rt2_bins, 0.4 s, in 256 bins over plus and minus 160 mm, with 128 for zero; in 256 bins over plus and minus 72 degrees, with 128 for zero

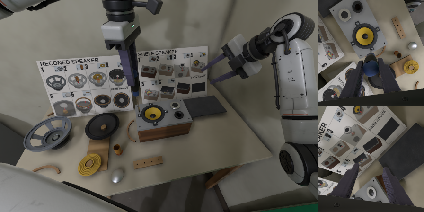R 652 -34 251, 37 51 -78, -27 -74 -62, 57. L 455 218 305, 1 0 -100, -99 -15 -1, 33. Base. Head 18 46. Camera 146 25 536, 66 22 -72, 31 -95 0

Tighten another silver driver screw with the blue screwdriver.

0 128 128 128 128 128 128 142 127 128 128 128 128 202 253 128 128 128 128 128
